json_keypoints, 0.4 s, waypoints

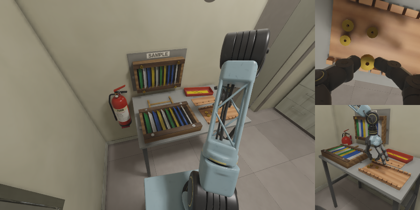R 616 -411 108, 1 0 -100, 29 -96 0, 20, tips 0 -23 175, 30 96 176, 0 20 178, -30 97 175. Base. Camera 21 191 795, 71 -10 -70, -15 -99 0
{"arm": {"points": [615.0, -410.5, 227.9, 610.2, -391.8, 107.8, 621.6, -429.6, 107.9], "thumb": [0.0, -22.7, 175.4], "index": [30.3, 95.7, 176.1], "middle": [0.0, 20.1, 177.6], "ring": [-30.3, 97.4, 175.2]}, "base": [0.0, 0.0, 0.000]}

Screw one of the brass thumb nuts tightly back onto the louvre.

{"arm": {"points": [598.5, -373.2, 240.6, 589.3, -365.3, 120.6, 608.8, -380.3, 120.6], "thumb": [0.0, -9.7, 170.7], "index": [30.3, 94.1, 176.0], "middle": [0.0, 0.8, 170.3], "ring": [-30.3, 95.6, 176.3]}}
